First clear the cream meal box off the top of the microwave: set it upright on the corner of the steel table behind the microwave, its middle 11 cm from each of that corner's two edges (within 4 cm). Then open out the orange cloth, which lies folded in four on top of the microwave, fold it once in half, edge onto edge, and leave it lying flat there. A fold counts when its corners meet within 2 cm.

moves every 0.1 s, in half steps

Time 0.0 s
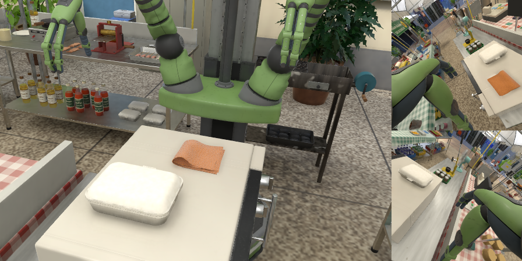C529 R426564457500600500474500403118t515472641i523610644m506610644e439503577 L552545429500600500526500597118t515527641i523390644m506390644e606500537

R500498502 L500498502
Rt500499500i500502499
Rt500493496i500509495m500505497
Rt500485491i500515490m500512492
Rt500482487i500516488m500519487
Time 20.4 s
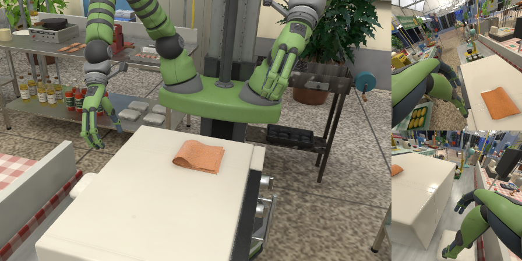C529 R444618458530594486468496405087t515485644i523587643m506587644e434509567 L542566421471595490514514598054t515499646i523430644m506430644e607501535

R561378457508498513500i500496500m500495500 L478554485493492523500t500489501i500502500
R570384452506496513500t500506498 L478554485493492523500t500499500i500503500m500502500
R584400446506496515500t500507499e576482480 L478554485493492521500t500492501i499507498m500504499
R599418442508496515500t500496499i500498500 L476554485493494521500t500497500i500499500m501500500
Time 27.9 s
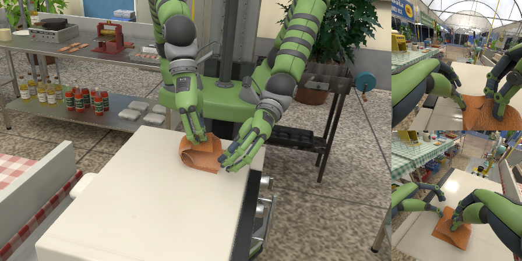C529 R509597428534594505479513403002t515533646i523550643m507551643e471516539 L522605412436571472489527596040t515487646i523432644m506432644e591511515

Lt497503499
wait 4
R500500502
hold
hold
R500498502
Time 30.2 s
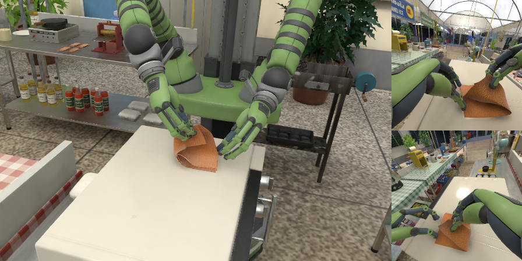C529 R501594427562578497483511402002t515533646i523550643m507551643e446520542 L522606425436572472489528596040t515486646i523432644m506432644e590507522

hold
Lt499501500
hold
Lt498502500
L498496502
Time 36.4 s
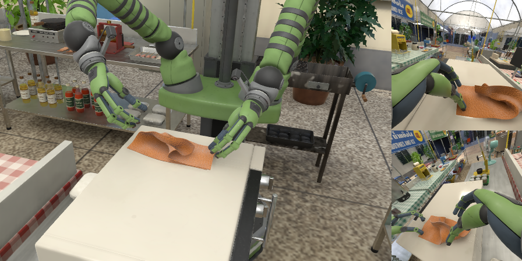C529 R470589435572569494484509402058t515505646i523577644m506578644e417528556 L517606426436571472489527596040t515487646i523432644m506432644e587507522

R563492489508502547500 Lt497502499
R569498489506502548500
R573502488506502548500
R573502488506502548500
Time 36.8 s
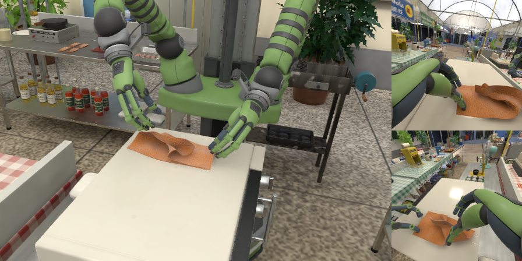C529 R479590433552586497480508402058t515505646i523577644m506578644e436517552 L517606426436571472489527596040t515487646i523432644m506432644e587507522

R573502486506502548500
R573504486507502550500 Lt496503499
R575504486507502550500
R575504488506502548500
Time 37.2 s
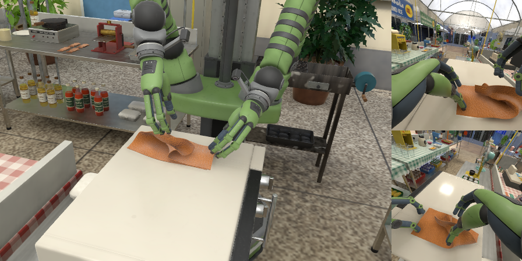C529 R490591431527596501477507403058t515505646i523577644m506578644e456513547 L517606426436571472489527596040t515487646i523432644m506432644e587507522

R573506488506502546500
R563504489506502542500
R551504491505502534500
R536502495501502524500
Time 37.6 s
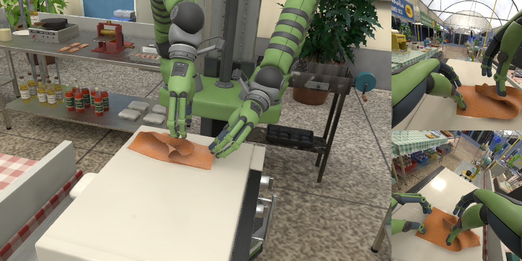C529 R498592429507600503475505403058t515505646i523577644m506578644e473514543 L517606426436571472489527596040t515487646i523432644m506432644e587507522

R520502497
R508500501501500506500
Lt496503499
hold
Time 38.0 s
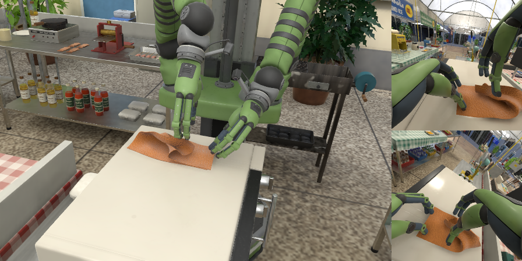C529 R500593429501600504475504403058t515505646i523577644m506578644e477515541 L517606426436571472489527596040t515487646i523432644m506432644e587507522

hold
R508518499498500500500
R517536494
R521556491
R519560491
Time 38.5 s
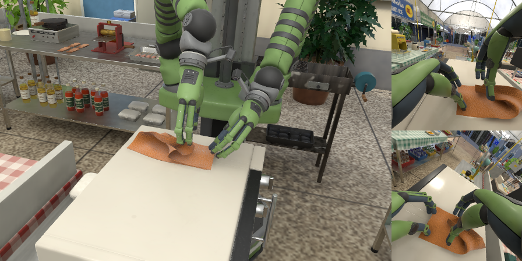C529 R502597427501600504475504403058t515505646i523577644m506578644e479516540 L517606426436571472489527596040t515487646i523432644m506432644e587507522

R506556497e506518481
R492548503 Lt495503499
R467532509
R443516514
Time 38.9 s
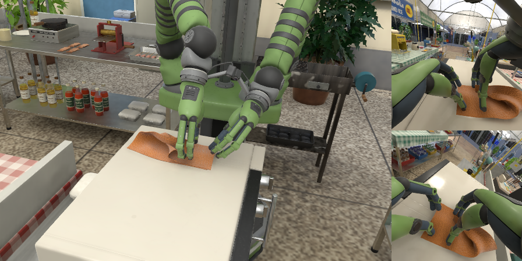C529 R502606427500600504475504403058t515505646i523577644m506578644e480518537 L517606426436571472489527596040t515487646i523432644m506432644e587507522

R426504518
R418500521
R418498521
R416498520
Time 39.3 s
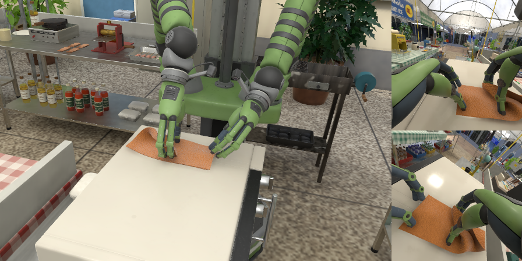C529 R489607430501600503475503403058t515505646i523577644m506578644e473516540 L517606426436571472489527596040t515487646i523432644m506432644e587507522

R416498520
R418498519
R416500521
R420498519
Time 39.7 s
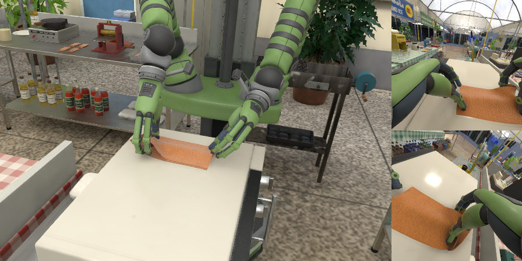C529 R477607432501600503474503403058t515505646i523577644m506578644e465514544 L517606426436571472489527596040t515487646i523432644m506432644e587507522

R426484518
R439466514
R469438508
R500420500500498500500t500497500i500502500m500502500
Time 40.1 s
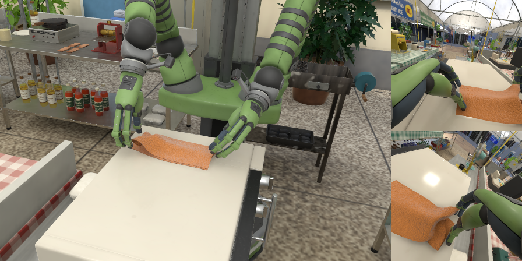C529 R465603435501600503474503403058t515505646i523577644m506578644e459512547 L517606426436571472489527596040t515487646i523432644m506432644e587507522

R527426492500494500500
R539448489502492500500 Lt496503499
R533474491
hold
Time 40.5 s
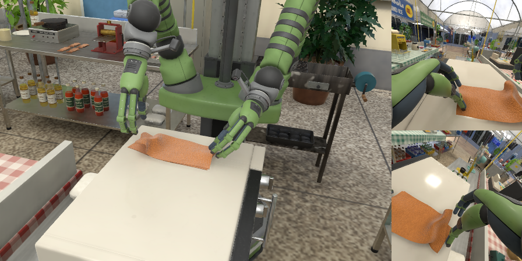C529 R469593433501600504477504403062t515502646i523579644m506580644e459511548 L517606426436571472489527596040t515487646i523432644m506432644e587507522

hold
hold
hold
hold
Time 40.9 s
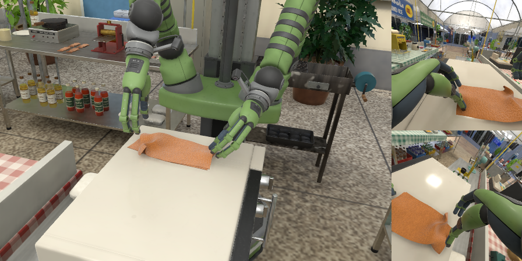C529 R470593433501600504478504403062t515502646i523579644m506580644e459511548 L517606426436571472489527596040t515487646i523432644m506432644e587507522

Lt497503499
hold
hold
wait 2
R522506501
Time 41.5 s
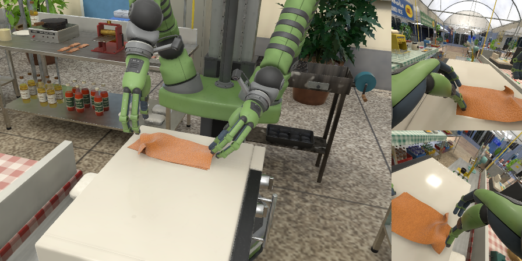C529 R470593433501600504478504403062t515502646i523579644m506580644e459511548 L517606426436571472489527596040t515487646i523432644m506432644e587507522

R545514502498500500500
R571528500
R581538499
R572550498
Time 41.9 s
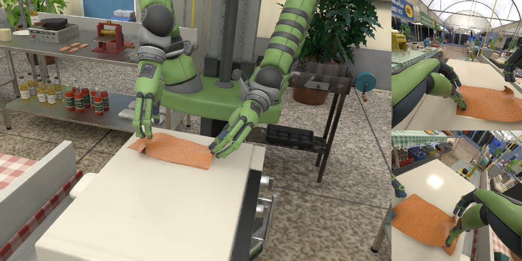C529 R479596433501600503478504403062t515502646i523579644m506580644e464512546 L517606426436571472489527596040t515487646i523432644m506432644e587507522

R552556499
R520552501
R491544507
R467526511 Lt496503499
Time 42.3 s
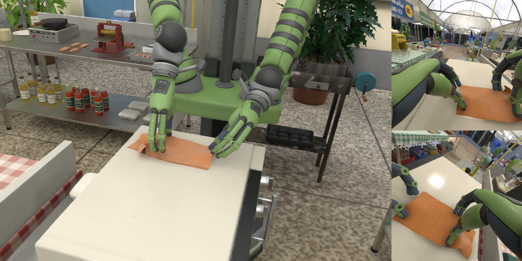C529 R485605432501600503478504403062t515502646i523579644m506580644e469513543 L517606426436571472489527596040t515487646i523432644m506432644e587507522

R449512513
R443504512
R443500508
R446500505
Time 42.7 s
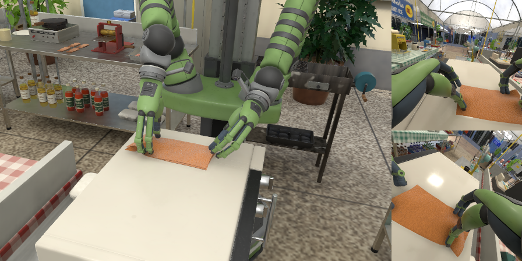C529 R477607434501600503478503402062t515502646i523579644m506580644e465513545 L517606426436571472489527596040t515487646i523432644m506432644e587507522

R452500503
R468500502
hold
hold
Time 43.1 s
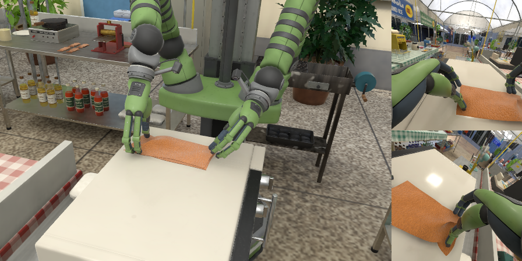C529 R471607434501600503478503402063t515502646i523579644m506580644e461513545 L517606426436571472489527596040t515487646i523432644m506432644e587507522

R498498502
hold
hold
Rt499501499 Lt495503499
Rt500504500i500497500m500496500
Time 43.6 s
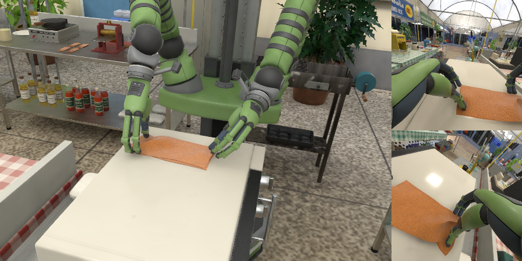C529 R470607434501600503478503403062t515502645i523579644m506580644e461513545 L517606426436571472489527596040t515487646i523432644m506432644e587507522

R500498500502500500500m500498500
Rt500508502i499492499m500496500
Rt500512502i499490498m500495499
R500498500502500500500t500512502i499491498m500494499
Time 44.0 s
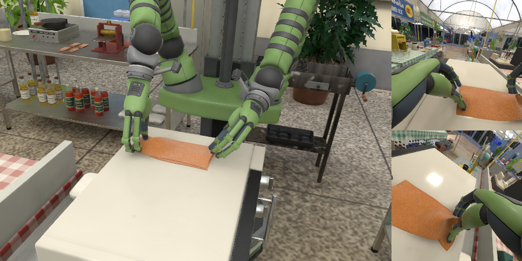C529 R470607434501600504478505403045t515512647i523570643m506574643e461514545 L517606426436571472489527596040t515487646i523432644m506432644e587507522

Rt500510501i500493499m500495499
R500500500502500500500t500508501i500495500m500495500 Lt496503499
R500500500502500500500t500508500i500495500m500495500
R500500500504500499500t500507500i500495500m500495500
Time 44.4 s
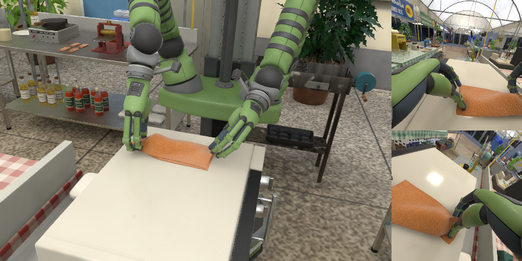C529 R470607434501600506478506403033t515518648i523564642m506568643e460514544 L517606426436571472489527596040t515487646i523432644m506432644e587507522

Rt500507500i500495500m500496500
R500500500504500499500t500508500i500494499m500495500
R500500500t500508500i499494499m500495500
R500502500504500497500t500508500i499494499
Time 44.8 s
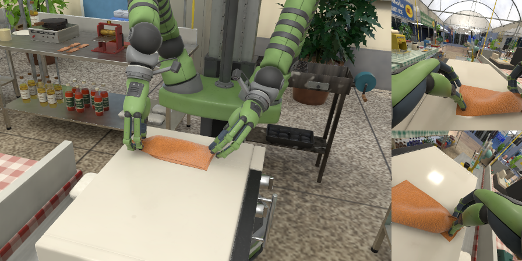C529 R470607433502600508478508403022t515524648i523560642m506562643e460515543 L517606426436571472489527596040t515487646i523432644m506432644e587507522

R498502500506500497500t500508500i499494499m500496500
R498502500506500499500t500508500i500493499
R498502500506500499500m500497500
R500502500506500499500t501508499i499493498m500497499
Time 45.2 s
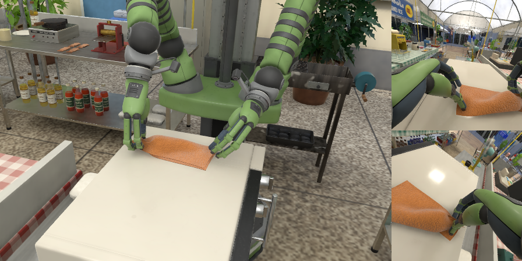C529 R470607433503599511478511403017t515526647i523557643m506558643e459516542 L517606426436571472489527596040t515487646i523432644m506432644e587507522

R498502500t501509499
R498492502i499494499m500497500
R500472502t500508500i500494499m500496500
R505452505t500508500i500493499m500496500e491492509
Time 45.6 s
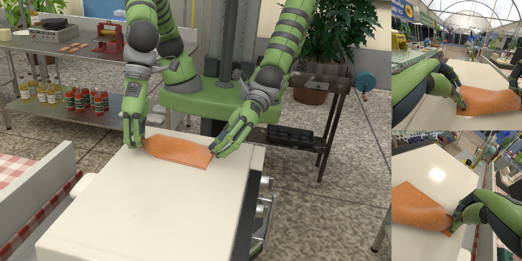C529 R470606433503599513478513403008t515531647i522554642m506555642e459517541 L517606426436571472489527596040t515487646i523432644m506432644e587507522

R507434507t500508500i499493499m500496500e494488515 Lt497503499
R507430507i499493499
R505434507t500509499m500497499
R505452505i499493498m500497499
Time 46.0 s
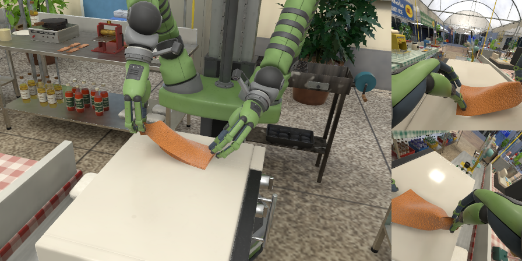C529 R471596434503599512478513403006t515531647i523552643m506553643e458514544 L517606426436571472489527596040t515487646i523432644m506432644e587507522

R503470504
Rt501510499i499493497m500496499
hold
Rt501511499i499492497
hold
Rm499496499
Rt501512499 Lt496503499
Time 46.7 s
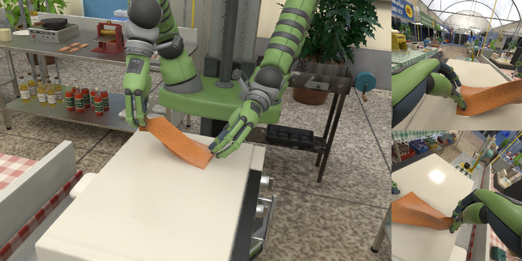C529 R472592434503599513478513403005t515530646i523551643m506551643e458514545 L517606426436571472489527596040t515487646i523432644m506432644e587507522

hold
R498502502
R496520501i498492497
R494542499
R492562497
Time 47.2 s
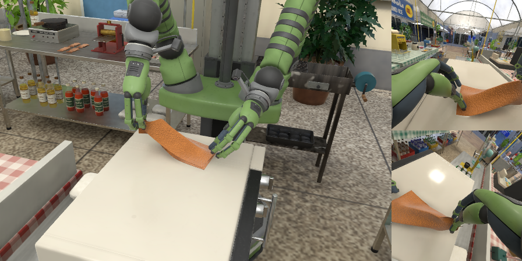C529 R471595434503599513478513403005t515531646i523550643m506551643e458514544 L517606426436571472489527596040t515487646i523432644m506432644e587507522

R491570495
R494564497
R496552499
R498530502496500501500t501508500i499496498m500498499
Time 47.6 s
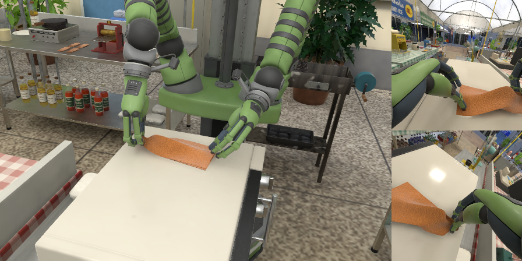C529 R470606433503599513478513403005t515531646i523550643m506551643e458517541 L517606426436571472489527596040t515487646i523432644m506432644e587507522

R501514504494500501500t500502500i500500499m500501499
R501506506492500503500t500492500i500509500m500507499
R501506506t500497500i500504500m500502499 Lt495503499
R501502506494500503500t500491501i500509501m500507501
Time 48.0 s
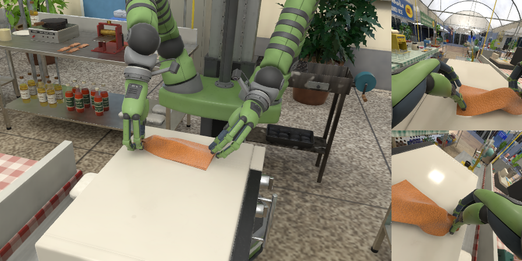C529 R470607433502600509478509403014t515527646i523556643m506557643e459516542 L517606426436571472489527596040t515487646i523432644m506432644e587507522

R501500506494500501500t500494500i500503500m500502500
R501500506494500501500t500487500i500508500m500507500
Rt500492500i500502500m500502500
R501502506496500501500t500488499i500506500m500507500
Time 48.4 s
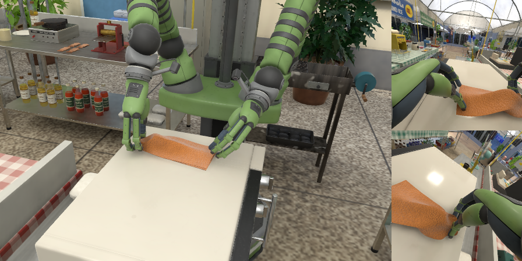C529 R470607433502600507478507403027t515519647i523562643m506561643e459515543 L517606426436571472489527596040t515487646i523432644m506432644e587507522

Ri500503500m500504500
Rt501487499i500508500m500509500
R503500504498500502500t501491499i500504500m500504500
R503500506t501488498i500508500m500508500
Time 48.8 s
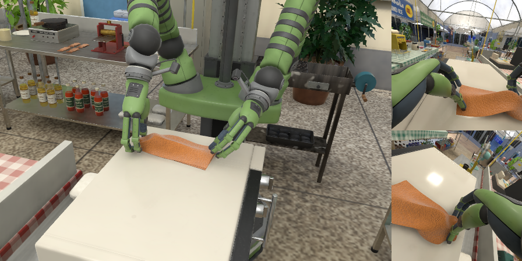C529 R470608434501600505478505403048t515506646i523569644m506570644e460514544 L517606426436571472489527596040t515487646i523432644m506432644e587507522

R503500506496500501500m500505500
R503500506496500501500t500488498i500510500m500510500
R501500504496500501500t500487497i500510500m500510500
Rt499488497
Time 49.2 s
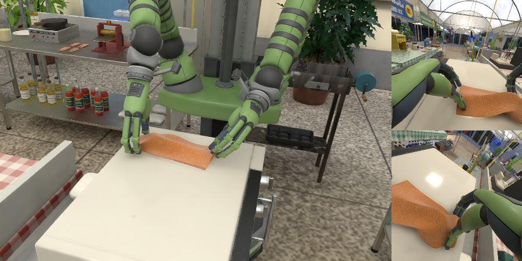C529 R470608434501600503478504403069t516495644i523579644m506579644e460514545 L517606426436571472489527596040t515487646i523432644m506432644e587507522

R500498502498500500500i500506500
R500498502t500499500i500500501m500499500 Lt496503499
Rt500507502i500495500m500497500
Rt500513503i499491499m500495499
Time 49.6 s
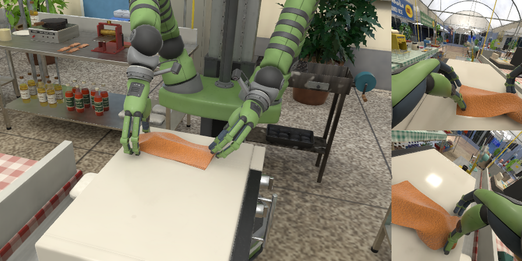C529 R470608434501600503478503403076t515490643i523581644m506581644e461513545 L517606426436571472489527596040t515487646i523432644m506432644e587507522

Rt500514504i499491499 Lt496503500
Rt500512503i499493499m500496500
Rt500507501m500496500
Rt500503500i500498500
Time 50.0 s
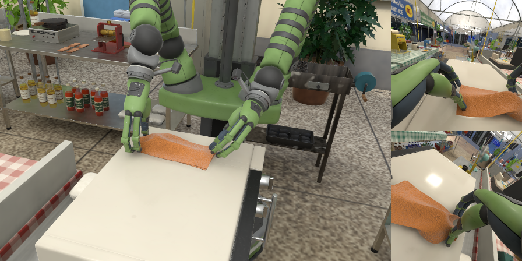C529 R470607434501600503478503403056t515503646i522572643m506576643e460513545 L517606426436571472489527596040t515487647i523432644m506432644e587507522

Rm500497501
Ri501499501m500497501 Lt497503499
R498492502t500499500
R496470503 Lt497502499
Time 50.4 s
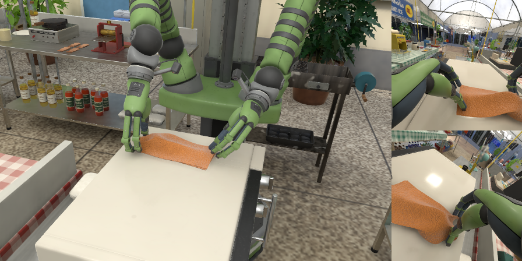C529 R470607434501600503478503403053t515503646i523571644m506572644e460513545 L518606426436571472489527596041t515488647i523432644m506432644e587507522

R488450502499500496500t500503501i500497500m500498500
R472438500498498484500t500508501i500495499m500497499 Lt496502499
R455442496496496472500t500512502i499493499m500496499
R443454494495494462500t500511501i499493498m500495498 Lt496502499
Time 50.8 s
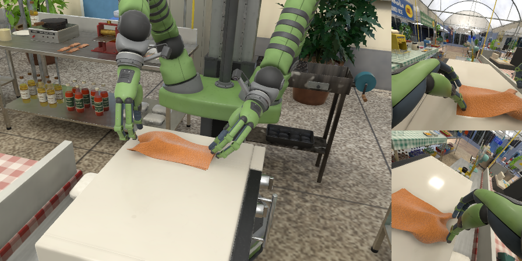C529 R466598433510599502479504402040t515512647i523565643m506569643e454513548 L517606426436571472489527596040t515487646i523432644m506432644e587507522

R442466492495492460500t500499499i500503501m500499501
R451476493497494464500t500496499i501505501m500501501
R465480495496496474500t500499499m500501501
R482488498498498484500
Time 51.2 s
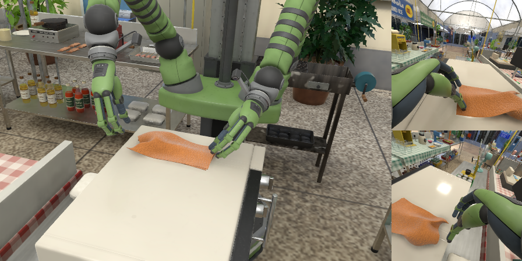C529 R459594432528596501483506402042t515511646i523568643m506569644e440517550 L517606426436571472489527596040t515487646i523432644m506432644e587507522

hold
hold
hold
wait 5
L500498502500500500500
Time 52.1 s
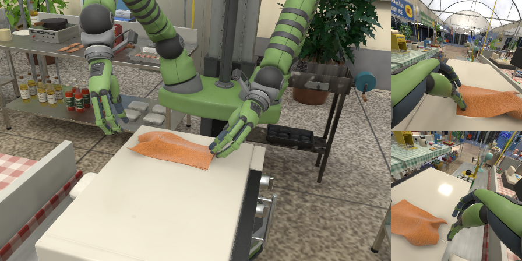C529 R459594432530595500484506401040t515513646i523568643m506568644e438518550 L517606426436571472489527596040t515487646i523432644m506432644e587507522

hold
hold
hold
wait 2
R510500499501496506500t500501500 Lt499502499
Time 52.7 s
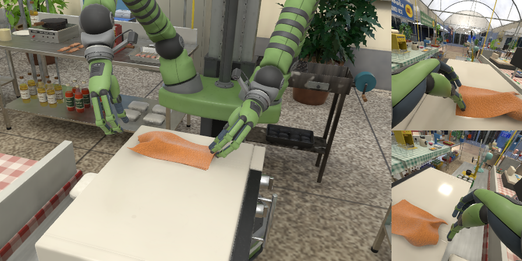C529 R459594432530595500484506401040t515513646i523568643m506568644e438518550 L517605426435571473489527596040t513487646i523432644m506432644e588507522

R521504493502490514500t500505501i500498500m500499500
R536510485501484524500t500502500m500498500
R548514479502480532500t500503500m500499500
R556518478503476536500t500507500i499496499m500497499 L502500502t499503499
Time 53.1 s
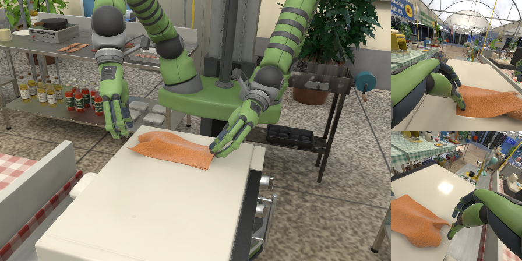C529 R464596429517598504492505400035t515517647i523567643m506567644e443518546 L517606426436571473489527596040t514486646i523432644m506432644e588507522

R554522479503476536500t500499500i500500501m500499500 Lt500503499
R542536484502482528500
R527548490503488520500i500502501m500501501
R514550496
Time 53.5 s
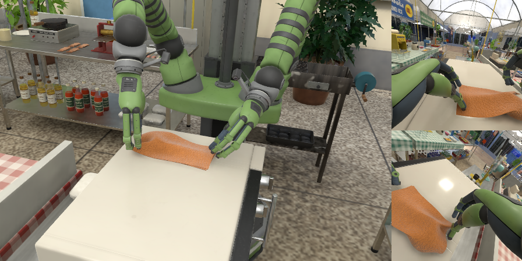C529 R469602427501600507501507400036t515516647i523567644m506566644e451520540 L518606426436571473489527596040t515487646i523432644m506432644e588507522

R506544499t500502500i500496499m500498500 Lt499503499
R502528502i500497499m500499499
R500514502502500500500t500506500i500495498m500498499
Rt500504500i500496500m500496500
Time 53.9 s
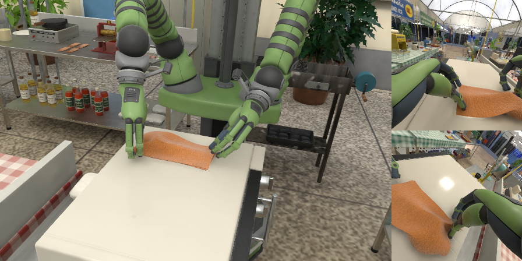C529 R470607426500600507502507400029t515519647i523562643m506565643e452521538 L518606426436571473489527596040t515487646i523432644m506432644e588507522

R500500502504500499500t500505500m500493501
R500498502504500501500t500505500i500498501m500496501
R500498502506500501500i500496501m500495500
R500498500506500501500t500504500i500496501m500495500
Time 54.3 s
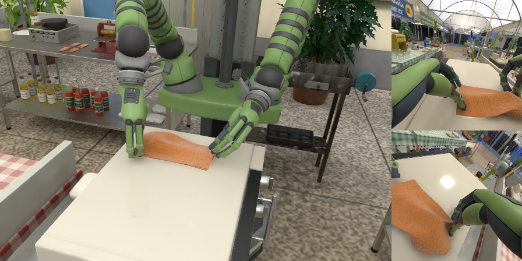C529 R470607426500599510502510401019t515524647i523558644m506558644e452522537 L518606426436571473489527596040t515487646i523432644m506432644e588507522

R500498500506500499500t500504500i500495500m500495500 Lt499504499
R500498500504500499500t500504500i500494500m500495500
R500498502504500499500t500504500i500494500m500495500
R500498502t500504500i500494500m500495500
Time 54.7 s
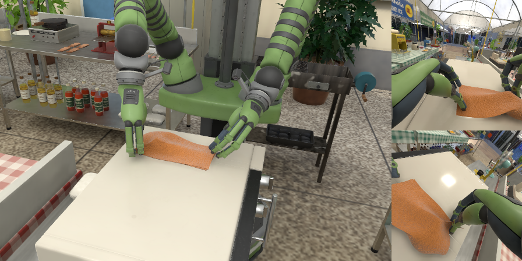C529 R470607426500599513502513401008t515528647i523552644m506552644e452524536 L518606426436571473489527596041t515487646i523432644m506432644e588507522

R501494504t500504499i500494499m500495499 Lt499503499
R505480505498506500500i500494499m500495499
R507460507498512500500t500504500i500494500m500495500
R512440511496516501500t499501500i500494500m500495500
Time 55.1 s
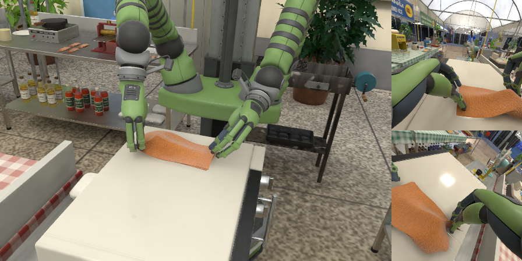C529 R470604427501599513498513401002t515530646i524547645m506547644e453523537 L518606426436571473489527596041t515487646i523432644m506432644e588507522

R512430513496520501500t499500500i499493499m500495500
R514430512494520501500i499496498m500497499
R512440511496518501500t500506500i498495497
R507460507t501512499i498493496m500497497 Lt499502499
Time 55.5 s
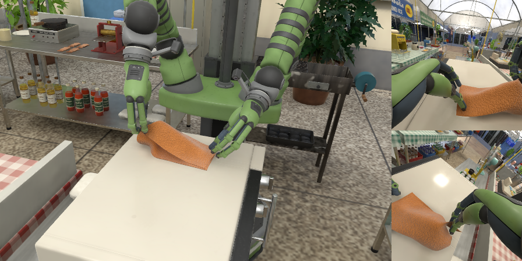C529 R472593428501599510488510401002t515528646i524545645m506545644e457517541 L518606426436571473489527596040t515487646i523432644m506432644e588507522

Rt501515499i497491495m500496497
hold
Ri497491496
hold
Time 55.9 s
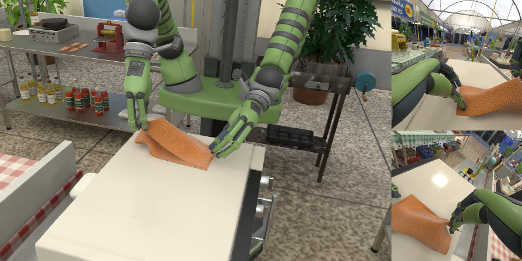C529 R472592428502599510486510401001t515530646i524545645m506546644e458517542 L518606426436571473489527596040t515487646i523432644m506432644e588507522

hold
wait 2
L500496502
R500496502500500498500 L506478499
R498496502499500496500 L512458498499502496500
